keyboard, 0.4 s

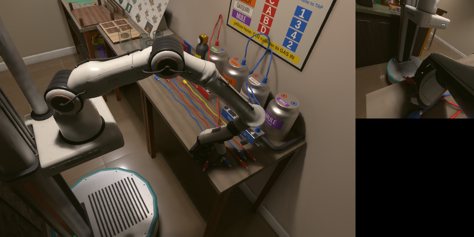R 139 866 560, -10 94 -32, -96 -1 27, 13, tips 25 42 154, 24 91 156, 9 62 104, -13 56 90, -31 57 82. Base. Camera 866, 2 72 69, 100 -2 0

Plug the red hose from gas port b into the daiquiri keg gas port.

> d4 r22 w14 middle 0 0 1 ring -1 1 2 little 0 0 2
